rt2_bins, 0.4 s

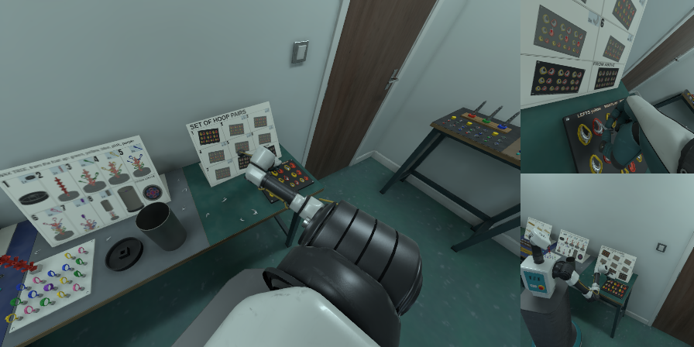R 394 -513 47, 0 1 -100, 32 -95 -1, 0, tips 18 36 106, 19 55 108, 7 44 68, -10 41 61, -21 40 55. Base. Head -48 47. Camera 47 -65 664, 45 -51 -74, -75 -66 0

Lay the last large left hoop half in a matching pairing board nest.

0 128 104 126 128 127 70 254 128 128 128 128 128 128 128 128 128 128 128 128 128 128 128 128 128 128 128 128
